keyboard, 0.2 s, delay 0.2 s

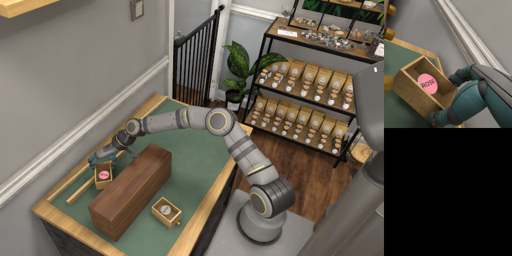R -279 849 682, -17 98 -5, -95 -18 -27, 53, tips 13 8 105, 18 73 105, 3 74 105. Base. Camera 939, 5 68 74, 100 -7 0

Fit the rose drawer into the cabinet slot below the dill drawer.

> a8 s12 q8 x15
